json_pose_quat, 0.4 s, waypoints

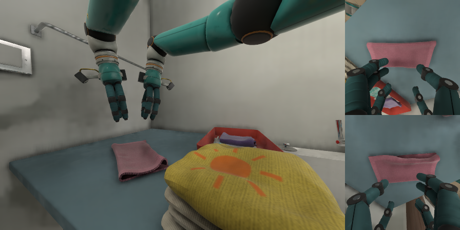R 596 66 141, -5 17 -98, -91 -41 -3, 59, tips 0 -39 146, 12 38 146, -12 38 147. L 560 141 140, 10 -16 -98, 91 41 3, 59, tips 0 39 145, 12 -38 146, -12 -37 146. Base. Head -3 3. Camera 194 -4 156, 100 -5 -5, -5 -100 0
{"right": {"position": [0.596, 0.066, 0.141], "rotation": [0.061, -0.837, 0.540, 0.068], "gripper": 0.059, "thumb": [0.000, -0.039, 0.146], "index": [0.012, 0.038, 0.146], "middle": [-0.012, 0.038, 0.147]}, "left": {"position": [0.560, 0.141, 0.140], "rotation": [0.087, 0.541, 0.835, -0.041], "gripper": 0.059, "thumb": [0.000, 0.039, 0.145], "index": [0.012, -0.038, 0.146], "middle": [-0.012, -0.037, 0.146]}, "base": [0.000, 0.000, 0.000], "head": [-0.051, 0.050]}

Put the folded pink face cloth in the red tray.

{"right": {"position": [0.592, 0.078, 0.061], "rotation": [0.038, -0.840, 0.535, 0.083]}, "left": {"position": [0.556, 0.153, 0.061], "rotation": [0.074, 0.536, 0.839, -0.063], "middle": [-0.012, -0.038, 0.146]}, "base": [0.000, 0.000, 0.002], "head": [-0.049, 0.051]}
